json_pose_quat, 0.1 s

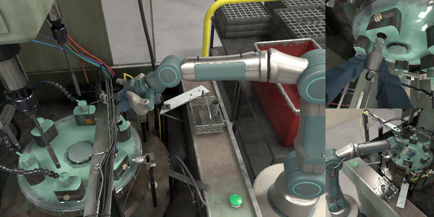R 656 -158 131, 77 -11 -62, 13 99 -1, 29. Camera 515 519 751, -2 -73 -68, -100 7 -5
{"arm": {"position": [0.656, -0.158, 0.131], "rotation": [0.432, 0.057, 0.900, -0.032], "gripper": 0.029}}

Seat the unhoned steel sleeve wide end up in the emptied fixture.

{"arm": {"position": [0.655, -0.157, 0.127], "gripper": 0.019}}
